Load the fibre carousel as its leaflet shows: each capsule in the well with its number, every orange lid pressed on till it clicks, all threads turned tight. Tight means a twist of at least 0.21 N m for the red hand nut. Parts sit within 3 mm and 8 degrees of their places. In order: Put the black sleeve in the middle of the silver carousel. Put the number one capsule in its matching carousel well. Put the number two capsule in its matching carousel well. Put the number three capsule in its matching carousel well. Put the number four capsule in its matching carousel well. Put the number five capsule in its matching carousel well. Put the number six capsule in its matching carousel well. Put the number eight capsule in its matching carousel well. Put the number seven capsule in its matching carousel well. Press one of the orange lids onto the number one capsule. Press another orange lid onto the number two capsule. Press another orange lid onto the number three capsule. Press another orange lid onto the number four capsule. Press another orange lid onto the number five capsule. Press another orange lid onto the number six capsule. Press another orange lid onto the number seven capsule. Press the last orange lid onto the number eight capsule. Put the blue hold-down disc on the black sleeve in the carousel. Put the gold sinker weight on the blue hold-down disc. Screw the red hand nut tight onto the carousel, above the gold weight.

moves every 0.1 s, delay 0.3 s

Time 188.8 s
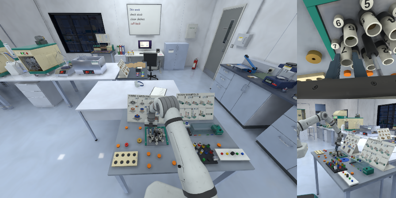C537 R505698384498594466600500493023e523579340

hold
hold
R500500500500500500510
R500500500500500500509
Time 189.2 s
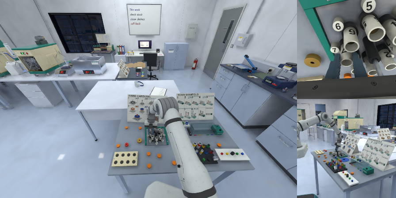C537 R505701384498594466600500493023e523580341

hold
hold
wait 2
R500487500
R500474499501501500507
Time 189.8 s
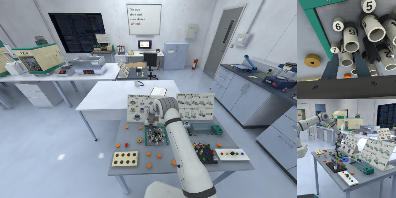C537 R505701384498594466600500493032e523581341

R499461496503506500500
R498459489505512499500
R496467478507515499500
R495481465508515498500
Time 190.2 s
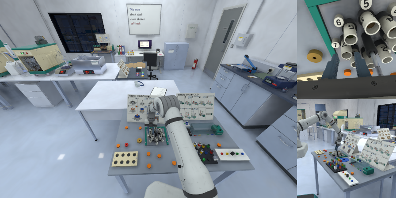C537 R505696384498594466600500493032e523577339

R495496457508515498500
R495507456507515497500
R495515457507515497500
R495520458507516496500
